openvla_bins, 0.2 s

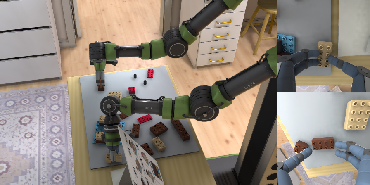R -185 -61 1746, 0 73 68, 4 68 -73, 51, tips 0 -35 132, 12 34 133, -12 33 133. L -100 258 1427, 0 73 69, 6 68 -73, 18, tips 0 18 129, 12 -17 130, -12 -17 130. Base. Camera 1200, 0 -73 -68

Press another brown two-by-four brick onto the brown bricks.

128 128 128 128 128 128 104 128 128 128 128 128 128 128 128 128 125 100 131 128 173 170 6 128 128 128 128 128 128 128 128 128 128 128 128
